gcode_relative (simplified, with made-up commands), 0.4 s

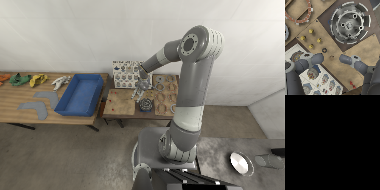R 523 160 142, 0 0 -100, -78 63 0, 36, tips 0 -32 157, 30 123 158, 0 27 160, -30 125 157. Camera 10 159 875, 55 1 -84, 3 -100 0

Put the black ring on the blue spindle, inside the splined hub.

G91 G1 X25.1 Y7.2 Z0.0 A0.0 B0.3 C2.0 S30.7
M100 (thumb) 0.0 1.0 0.4
M100 (index) 0.0 0.1 -0.6
M100 (middle) 0.0 -1.1 -0.1
